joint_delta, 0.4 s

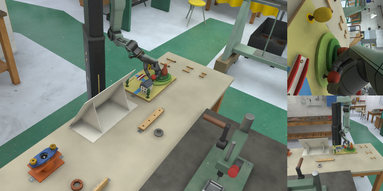R joints 85 -20 127 37 -70 -105, 226 -361 66, 2 -67 -74, 100 7 -4, 29, tips 19 31 148, 31 79 149, 8 80 149, -14 52 67. Torso joints 720. Base. Camera -468 -1776 1121, 32 72 -62, 93 -35 8

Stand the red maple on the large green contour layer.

R500500500500500500502t500499500i500501500m500501500r500500500 B500500500
